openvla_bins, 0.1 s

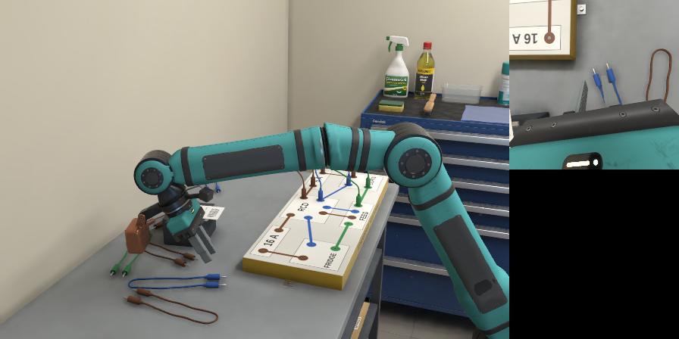R -106 192 1289, 49 83 25, -14 36 -92, 26. Base. Camera 703, -1 -93 -35

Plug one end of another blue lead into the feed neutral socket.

128 128 128 128 128 128 61 128 128 128
